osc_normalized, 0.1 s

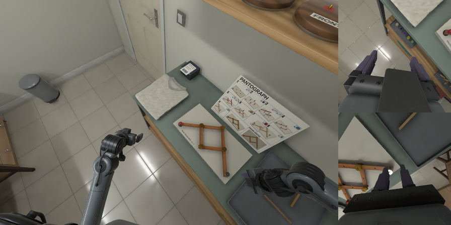R 277 -363 151, 0 0 -100, -93 -37 0, 32. L 369 260 157, 47 2 -88, 1 -100 -2, 94. Base. Camera 220 14 860, 42 10 -90, 23 -97 0

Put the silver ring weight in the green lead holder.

[-0.021, -0.095, 0.003, 0.000, 0.000, 0.000, 0.32, 0.000, 0.000, 0.000, 0.000, 0.000, 0.000, -1.00, 0.000, 0.000, 0.000]
